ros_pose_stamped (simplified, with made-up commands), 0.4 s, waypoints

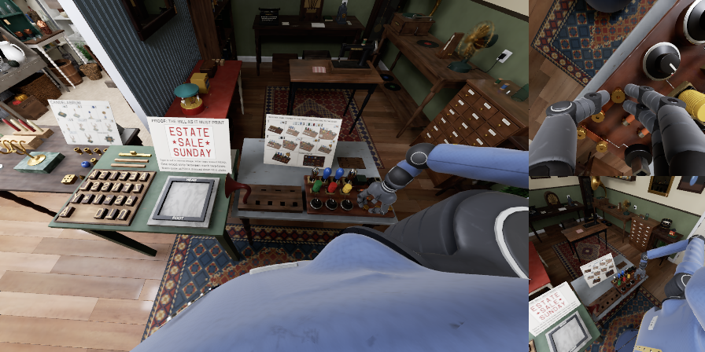R 306 -648 72, 0 0 -100, 96 27 0, 23, tips 0 -24 177, 15 22 178, -15 22 178. Base. Head -20 54. Camera 120 -35 877, 55 -19 -81, -34 -94 -1
pose: {position: {x: 0.3064, y: -0.6475, z: 0.0720}, orientation: {x: -0.604, y: -0.797, z: 0.001, w: 0.002}}
gripper: {position: 0.0233}
thumb: {thumb_x: 0.0000, thumb_y: -0.0237, thumb_z: 0.1772}
index: {index_x: 0.0152, index_y: 0.0221, index_z: 0.1784}
middle: {middle_x: -0.0152, middle_y: 0.0220, middle_z: 0.1784}
base: {forward: 0.0000, left: 0.0000, turn_left: 0.000}
head: {pan: -0.350, tilt: 0.949}

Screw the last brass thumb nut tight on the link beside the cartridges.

pose: {position: {x: 0.3082, y: -0.6491, z: 0.0720}, orientation: {x: -0.258, y: -0.966, z: 0.000, w: 0.001}}
thumb: {thumb_x: 0.0000, thumb_y: -0.0238, thumb_z: 0.1771}
index: {index_x: 0.0152, index_y: 0.0230, index_z: 0.1785}
middle: {middle_x: -0.0152, middle_y: 0.0222, middle_z: 0.1784}
